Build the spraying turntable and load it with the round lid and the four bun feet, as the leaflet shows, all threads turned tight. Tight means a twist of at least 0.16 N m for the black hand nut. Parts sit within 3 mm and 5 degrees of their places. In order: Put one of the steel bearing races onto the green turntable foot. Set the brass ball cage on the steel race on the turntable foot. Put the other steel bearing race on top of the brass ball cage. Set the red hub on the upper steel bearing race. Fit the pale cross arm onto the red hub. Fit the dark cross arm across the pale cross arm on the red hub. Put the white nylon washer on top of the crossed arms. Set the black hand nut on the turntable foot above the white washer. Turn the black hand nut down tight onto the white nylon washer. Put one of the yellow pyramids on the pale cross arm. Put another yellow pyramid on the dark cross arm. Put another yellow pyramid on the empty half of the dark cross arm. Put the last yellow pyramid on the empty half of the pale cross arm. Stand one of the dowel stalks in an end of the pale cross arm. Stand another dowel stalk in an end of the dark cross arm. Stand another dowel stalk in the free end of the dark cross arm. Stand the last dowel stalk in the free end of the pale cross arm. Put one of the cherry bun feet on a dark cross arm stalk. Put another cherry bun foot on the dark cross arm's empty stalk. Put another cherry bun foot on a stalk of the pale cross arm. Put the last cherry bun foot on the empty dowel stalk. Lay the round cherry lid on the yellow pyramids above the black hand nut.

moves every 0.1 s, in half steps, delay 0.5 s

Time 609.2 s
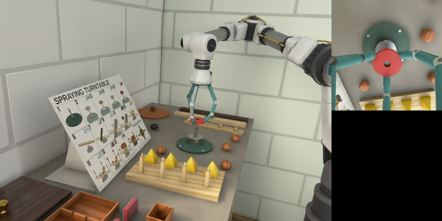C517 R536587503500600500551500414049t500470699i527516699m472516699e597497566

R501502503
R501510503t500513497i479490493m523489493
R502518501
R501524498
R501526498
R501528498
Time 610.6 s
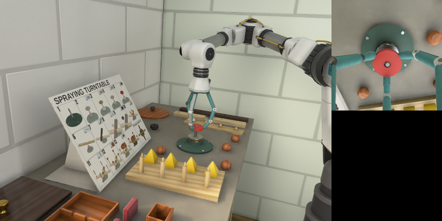C517 R536596504500600500551500414049t500470699i526516699m472516699e595500566

hold
hold
Rt500510498i484492496m517491495
Rt500503500i495497499m506497499
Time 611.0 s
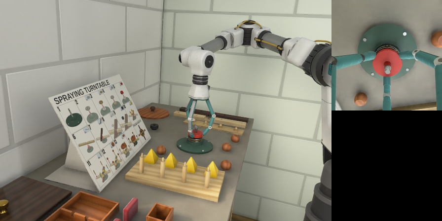C517 R536602504500600500551500414049t500470699i526516699m472516699e594502565

Rt500499500i501500500m499500500
Rt500499500i501501500m499501500
Rt500498500i501501500m498501500
Rt500498500i501501500m498501500
Rt500494500i505503500m496502500
Rt500493500i506503500m496502500
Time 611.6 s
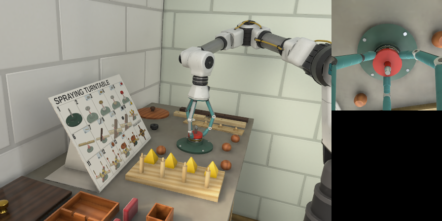C517 R536602504500600500551500414052t500469699i528517699m471517699e594502566

Ri504502500
Rm498501500
hold
hold
R504478497
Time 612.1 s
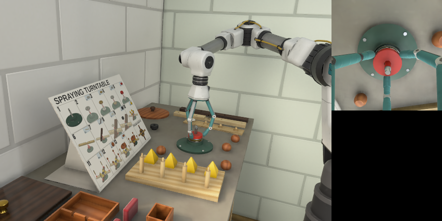C517 R536602504500600500551500414060t500464699i531519699m468519699e594502566

R503456499i501500500
R504424505500502500500
R510406516500506500500t500498500i502501500m499501500
R519418550500518500500
R530446585500530500500e592508539
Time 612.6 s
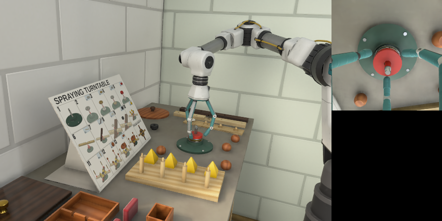C517 R536601504500600500551500414066t500461699i534520699m466520699e594502566

R539482615501538498500m499500500e608532547
R543506629501542498500e616550547
R546518632501544498500e614566541
R546522632501546498500
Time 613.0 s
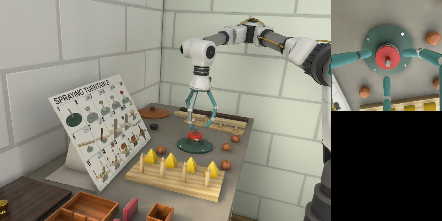C517 R537589506499600500548500413069t500459699i535521699m465521699e600499568

R546522632501546498500
R545522634503544499500
R545524634503544499500
R545524634503544499500
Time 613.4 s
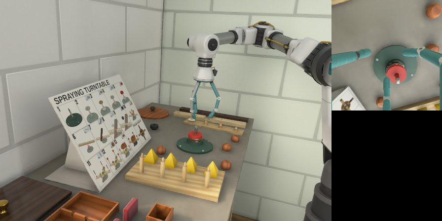C517 R543588526500600499528499404070t500459699i536521699m464521699e617506575

R546522632502546501500
R544522631502544501500
R544524624502542501500
R541526616503540499500
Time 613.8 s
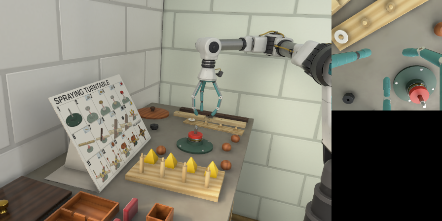C517 R549591545500600499507499400070t500459699i536521699m464521699e630513578

R533528592501532498500
R525528565501522498500
R513520536503512499500
hold
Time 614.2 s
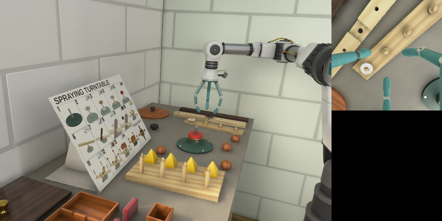C517 R556595566500600499482499402070t500459699i536521699m464521699e643521578

R503502504502502501500
hold
R502498496
hold
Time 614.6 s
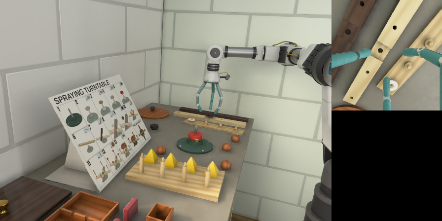C517 R561601581500600499465499406070t500459699i536521699m464521699e650524578

R502504496
R502518496
R502532496
R501546498
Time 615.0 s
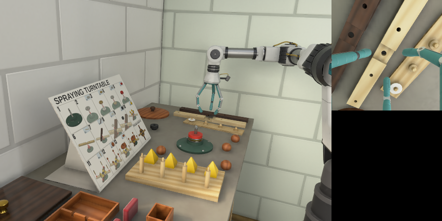C517 R561601582500600500465500407070t500459699i536521699m464521699e650524578

R501550498
R503548499
R504536497
hold
hold
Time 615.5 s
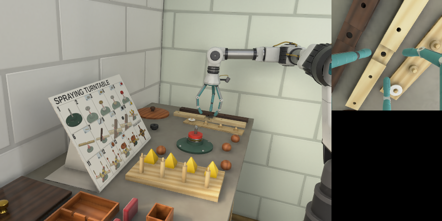C517 R561605582500600500465500406070t500459699i536521699m464521699e650525578

hold
Rt500505500i496497500m505497500
Rt500511500i491495500m510495500
Rt500511500i490494500m510494500
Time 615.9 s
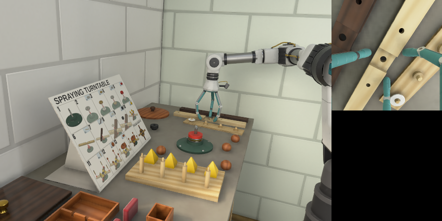C517 R561612582500600500465500407070t500459699i536521699m464521699e649525578

Rt500511500i490495500m510494500
Rt500502500i499499500m502498500
Rt500506498i497496499m506495498
Ri498495499m505495498
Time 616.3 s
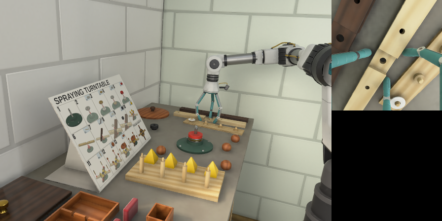C517 R561613582500600500465500406065t500462699i534520699m466519699e649525578

Rt500510498i495493499m507493498
Rm505493499
hold
hold
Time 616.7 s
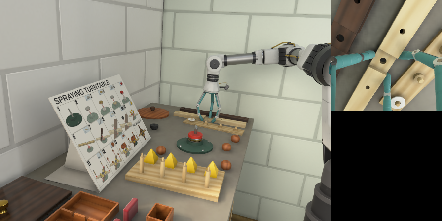C517 R561613582500600500465500406048t500467699i525516699m476516699e650525578

R499478493t500509499i497493499m503493499
R496460482500494500500
R487442455500484500500
R480436426500470500500
R471442399500460500500i498493499m502493499
R468450384500454500500
R467458377500450500500
R466462374500450500500
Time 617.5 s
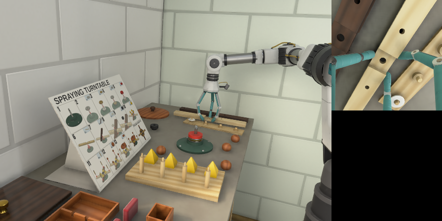C517 R561610581500600500466500406048t500467700i525516699m476515699e649524578

R466462374500450500500
R466462374500450500500
R466462374500450500500
R466462374500448500500
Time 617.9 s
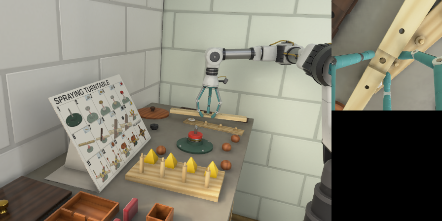C517 R556602566500600500486500401048t500467700i525515699m476515699e643522578

R466462374498448499500
R467462372498448499500
R466464374498450499500
R468464375499450502500
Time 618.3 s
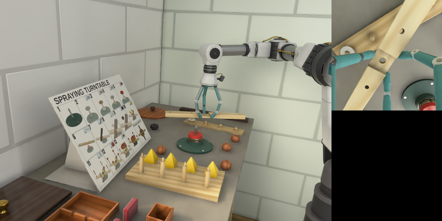C517 R551596547500600500514500401048t500467700i525515699m476515699e631517578

R468466380499452502500
R471470388499456502500
R477484407500464500500
R484498431500472500500
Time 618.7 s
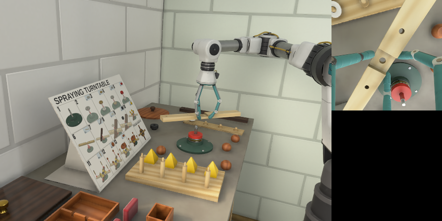C517 R545591529500600500538500408048t500467700i525515699m476515699e620514576

R492504460
R497502480
hold
hold
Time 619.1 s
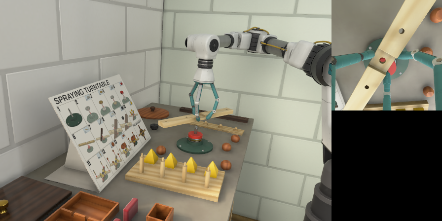C517 R539586508500600500564500423048t500467700i525515699m476515699e600509570

hold
R502500496
R503502495500498500500
R503510495
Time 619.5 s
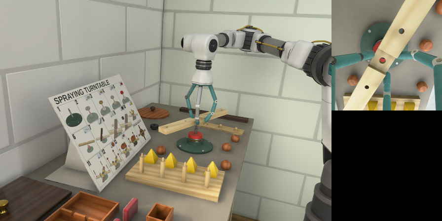C517 R538587502500600501571500429048t500467700i525515699m476515699e596509568

R503520495
R502526496
R501530498
R501530498
R502530496
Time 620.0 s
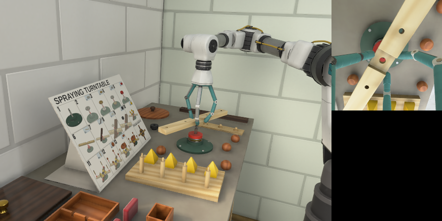C517 R538587501500600500571500430048t500467700i525515699m476515699e596509568

R504534497
R504536497
R503532499i494496498m506496498
R501518498
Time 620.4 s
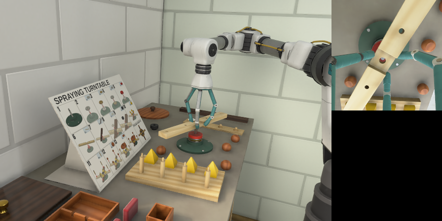C517 R538592501500600500571500430048t500467700i525515699m476515699e595511568

hold
Ri499499500m503494499
Ri499499500m502497500
Rm501498500
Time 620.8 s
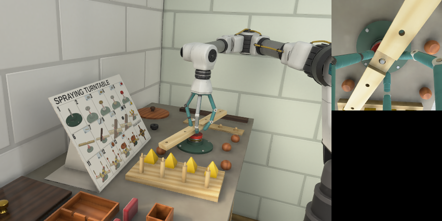C517 R538597501500600500571500430047t500467700i524514699m476515699e595513568

Rt500506498i500499500m500499500
Rt500504499i503501501m497500501
R503496495t500501500i506503502m493502502
Rt500500501i507503502m493503502
